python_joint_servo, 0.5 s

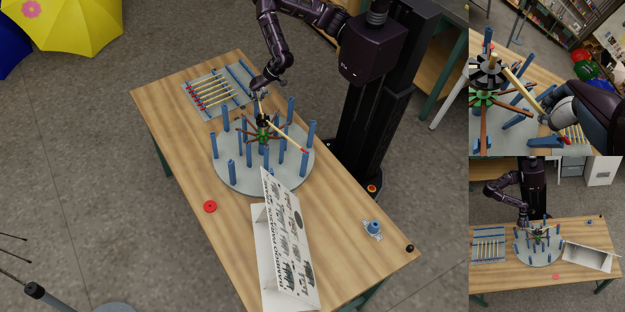R joints 123 36 -133 129 62 -72 123, 458 -141 208, 0 3 -100, 90 -44 -1, 3, tips 12 30 104, 20 46 106, 5 46 105, -8 34 51, -18 34 46. Torso joints 661. Base. Camera 1045 763 1310, -26 -52 -81, -85 52 -6
arm.servo_j([2.149, 0.634, -2.317, 2.256, 1.083, -1.265, 2.149])
arm.gripper.move(0.003)
arm.move_thumb(0.012, 0.030, 0.104)
arm.move_index(0.020, 0.046, 0.106)
arm.move_middle(0.005, 0.046, 0.105)
arm.move_ring(-0.008, 0.034, 0.051)
arm.move_little(-0.018, 0.034, 0.046)
torso.move(0.661)
base.move(0.000, 0.000, 0.000)

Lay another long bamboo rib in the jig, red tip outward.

arm.servo_j([2.124, 0.628, -2.324, 2.261, 1.040, -1.269, 2.172])
arm.gripper.move(0.000)
arm.move_thumb(0.013, 0.034, 0.103)
arm.move_index(0.019, 0.044, 0.105)
arm.move_middle(0.005, 0.045, 0.105)
